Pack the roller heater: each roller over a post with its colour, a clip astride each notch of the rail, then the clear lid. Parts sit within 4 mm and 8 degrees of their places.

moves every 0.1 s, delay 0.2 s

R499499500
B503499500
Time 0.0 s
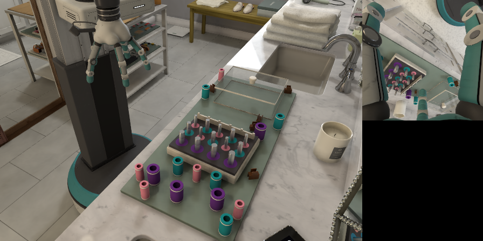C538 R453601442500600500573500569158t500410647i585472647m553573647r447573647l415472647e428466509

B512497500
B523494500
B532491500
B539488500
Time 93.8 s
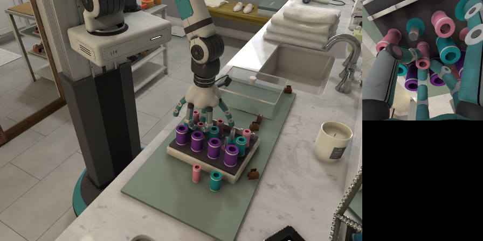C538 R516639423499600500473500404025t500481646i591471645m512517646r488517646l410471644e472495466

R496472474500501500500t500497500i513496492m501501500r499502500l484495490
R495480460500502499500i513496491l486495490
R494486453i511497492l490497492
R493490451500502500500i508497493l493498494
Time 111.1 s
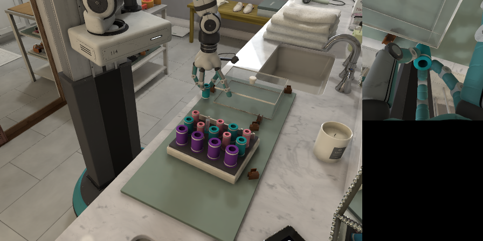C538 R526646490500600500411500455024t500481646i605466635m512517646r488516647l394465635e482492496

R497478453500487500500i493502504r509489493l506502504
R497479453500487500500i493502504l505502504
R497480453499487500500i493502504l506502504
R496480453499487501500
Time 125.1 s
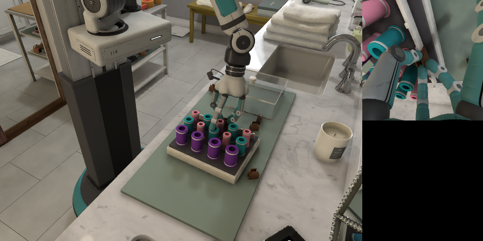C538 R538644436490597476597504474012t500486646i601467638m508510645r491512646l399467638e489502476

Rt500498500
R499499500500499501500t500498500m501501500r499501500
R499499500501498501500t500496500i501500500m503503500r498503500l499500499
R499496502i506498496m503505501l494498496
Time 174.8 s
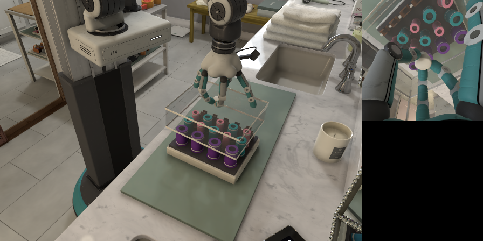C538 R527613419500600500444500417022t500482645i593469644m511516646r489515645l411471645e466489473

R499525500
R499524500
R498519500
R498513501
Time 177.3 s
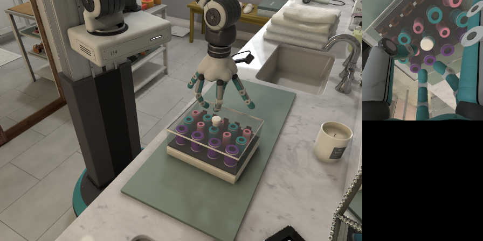C538 R524615422500600498447498415039t500473646i602467638m516522646r485522646l396466637e465488476

R469477526l496499496
R474482522
R481487516i502499498
R490493508
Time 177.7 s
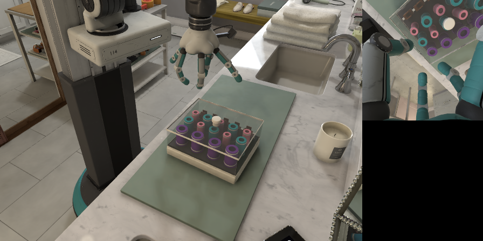C538 R510602435500600498447498415058t500463646i611464630m522530647r478530646l388464630e446480492

hold
R499500499
hold
hold
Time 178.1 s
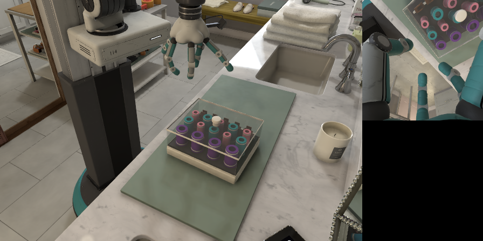C538 R507599438500600498447498415059t500463646i612463629m522530647r478530646l388464629e443479494

hold
hold
hold
hold
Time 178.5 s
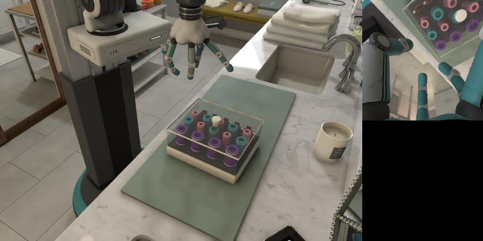C538 R507600438500600498447498415059t500463646i612463629m522530647r478530646l388464629e444479494

hold
hold
hold
hold
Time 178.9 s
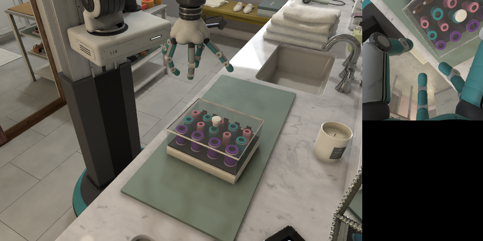C538 R507600438500600498447498415059t500463646i612463629m522530647r478530646l388464629e444479494

done
